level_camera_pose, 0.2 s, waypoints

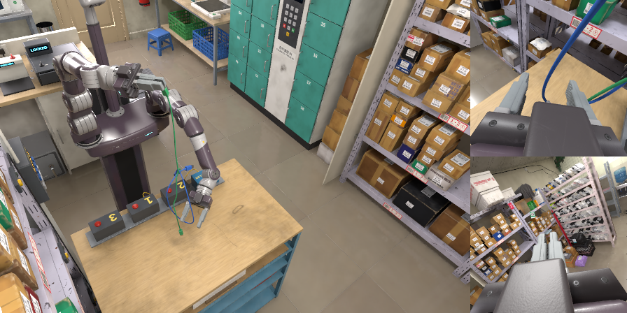R -189 497 794, 95 -11 -28, -23 32 -92, 7. L -121 1117 746, -32 38 -87, -94 -1 35, 64. Base. Camera 1358, 4 70 71, 100 -5 0
R453624448595489472477532408007 L470779436468538413406499535064 B500500500

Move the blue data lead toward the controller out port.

R453624448595489472477532408000 L469781432468538413406499534064
